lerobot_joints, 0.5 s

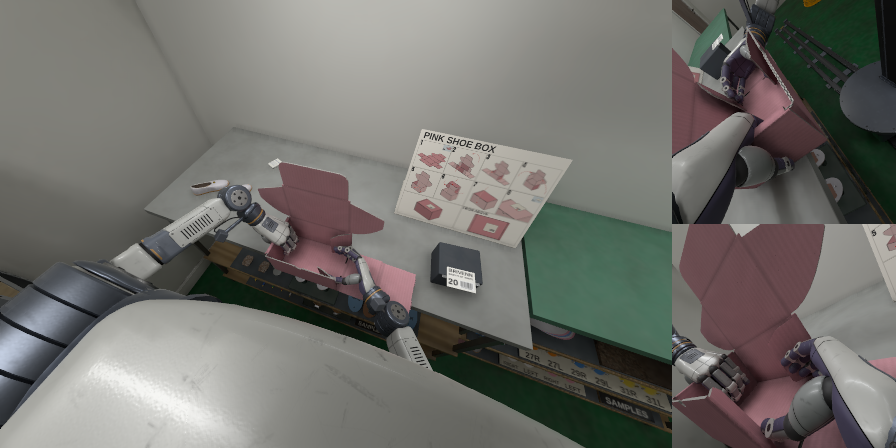R joints -8 6 -35 87 116 -20 -48, 382 131 897, 0 97 -23, 97 5 23, 71, tips 14 4 125, 21 91 126, 4 89 125, -13 91 122, -28 94 107. L joints -2 51 -12 100 84 -76 -81, 377 320 878, 3 4 -100, 1 100 4, 5, tips 16 -49 124, 20 -70 124, 5 -69 124, -12 -69 121, -28 -90 109. Torso joints 831. Base. Head 21 56. Camera 112 23 1532, 53 20 -82, 35 -94 0
{"right_j1.pos": -8.3, "right_j2.pos": 5.7, "right_j3.pos": -35.4, "right_j4.pos": 87.5, "right_j5.pos": 116.2, "right_j6.pos": -20.4, "right_j7.pos": -47.6, "right_grip.pos": 74, "right_thumb_x.pos": 14.3, "right_thumb_y.pos": 4.5, "right_thumb_z.pos": 124.5, "right_index_x.pos": 21.0, "right_index_y.pos": 91.1, "right_index_z.pos": 125.6, "right_middle_x.pos": 4.0, "right_middle_y.pos": 89.0, "right_middle_z.pos": 125.5, "right_ring_x.pos": -12.7, "right_ring_y.pos": 90.9, "right_ring_z.pos": 121.7, "right_little_x.pos": -27.6, "right_little_y.pos": 93.5, "right_little_z.pos": 107.5, "left_j1.pos": -2.3, "left_j2.pos": 51.5, "left_j3.pos": -12.0, "left_j4.pos": 100.1, "left_j5.pos": 83.9, "left_j6.pos": -76.3, "left_j7.pos": -81.5, "left_grip.pos": 5, "left_thumb_x.pos": 16.4, "left_thumb_y.pos": -49.4, "left_thumb_z.pos": 124.0, "left_index_x.pos": 20.3, "left_index_y.pos": -69.7, "left_index_z.pos": 124.4, "left_middle_x.pos": 4.8, "left_middle_y.pos": -68.7, "left_middle_z.pos": 124.5, "left_ring_x.pos": -12.2, "left_ring_y.pos": -68.9, "left_ring_z.pos": 121.4, "left_little_x.pos": -27.6, "left_little_y.pos": -89.9, "left_little_z.pos": 109.0, "t1.pos": 831.4, "forward.pos": 0.0, "left.pos": 0.0, "turn_left.pos": 0.0, "pan.pos": 20.6, "tilt.pos": 55.6}

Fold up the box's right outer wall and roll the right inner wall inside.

{"right_j1.pos": -6.6, "right_j2.pos": 4.6, "right_j3.pos": -37.6, "right_j4.pos": 85.7, "right_j5.pos": 117.9, "right_j6.pos": -18.4, "right_j7.pos": -49.0, "right_grip.pos": 76, "right_thumb_x.pos": 16.1, "right_thumb_y.pos": 2.2, "right_thumb_z.pos": 124.5, "right_index_x.pos": 21.2, "right_index_y.pos": 90.8, "right_index_z.pos": 125.8, "right_middle_x.pos": 4.0, "right_middle_y.pos": 91.0, "right_middle_z.pos": 125.5, "right_ring_x.pos": -12.7, "right_ring_y.pos": 91.1, "right_ring_z.pos": 121.7, "right_little_x.pos": -27.8, "right_little_y.pos": 91.8, "right_little_z.pos": 108.4, "left_j1.pos": -1.0, "left_j2.pos": 50.2, "left_j3.pos": -13.6, "left_j4.pos": 97.4, "left_j5.pos": 83.4, "left_j6.pos": -76.8, "left_j7.pos": -81.9, "left_grip.pos": 0, "left_thumb_x.pos": 17.8, "left_thumb_y.pos": -71.3, "left_thumb_z.pos": 113.9, "left_index_x.pos": 20.3, "left_index_y.pos": -68.3, "left_index_z.pos": 123.9, "left_middle_x.pos": 4.7, "left_middle_y.pos": -64.3, "left_middle_z.pos": 123.4, "left_ring_x.pos": -12.2, "left_ring_y.pos": -68.5, "left_ring_z.pos": 121.3, "left_little_x.pos": -27.0, "left_little_y.pos": -90.1, "left_little_z.pos": 109.0, "t1.pos": 830.8, "forward.pos": 0.0, "left.pos": 0.0, "turn_left.pos": 0.0, "pan.pos": 20.6, "tilt.pos": 55.6}
